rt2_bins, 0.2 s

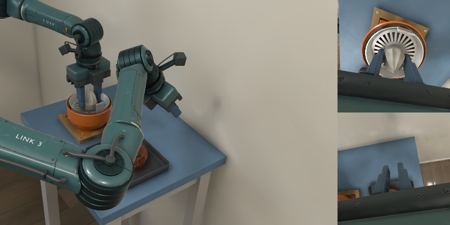R 586 -228 153, 59 1 -81, 4 -100 2, 18. L 477 1 81, 0 0 -100, 99 10 0, 40. Base. Camera 10 -870 755, 54 61 -58, 79 -61 9

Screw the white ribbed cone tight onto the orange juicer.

0 128 128 128 128 128 128 213 128 128 128 128 128 45 183 128 128 128
